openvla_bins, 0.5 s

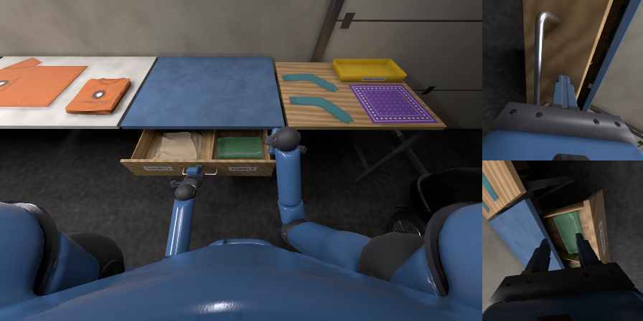R 137 -73 703, 0 -4 100, -17 98 4, 50. L -217 36 835, 0 -42 91, 0 -91 -42, 0. Base. Head 0 57. Camera 1461, 0 -54 -84

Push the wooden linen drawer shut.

128 128 128 128 128 128 137 128 93 151 128 128 128 1 128 128 128 128 128
